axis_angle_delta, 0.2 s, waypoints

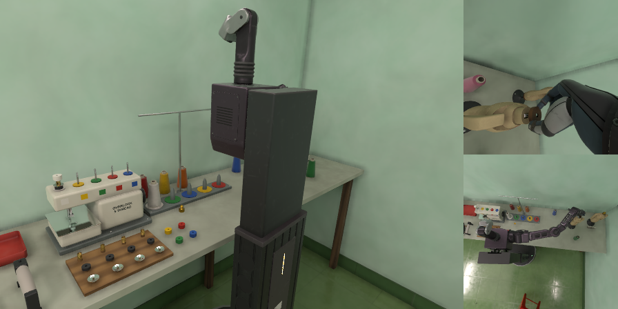R 335 -761 324, -29 -25 -92, 64 -77 1, 14, tips 12 19 105, 13 56 105, 6 37 57, -9 35 51, -18 34 46. Base. Camera -544 721 625, 62 -72 -30, -75 -67 5

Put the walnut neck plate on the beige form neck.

position: 0.0 0.0 -0.5; gripper: 0.0; thumb: 0.0 0.6 -0.1; index: 0.1 -0.6 -0.1; middle: 0.0 0.0 0.0; ring: 0.0 0.0 0.0; little: 0.0 0.0 0.0
base: 0.0 0.0 0.0
